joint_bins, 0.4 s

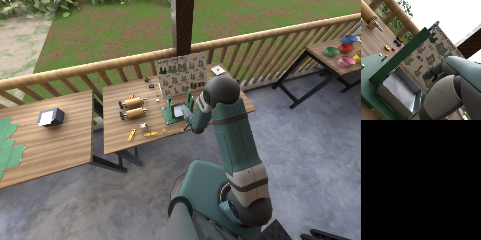R joints -44 53 123 -57 -5, 443 385 855, 33 24 -91, 61 68 40, 71, tips 16 -11 124, 16 105 124, 6 45 77. Torso joints 692. Base. Head 26 61. Camera -1 202 1626, 44 21 -87, 44 -90 0

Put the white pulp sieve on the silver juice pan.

130 118 131 140 118 135 127 140 129 127 119 129 128 128 127 128 128 128 128 128 128
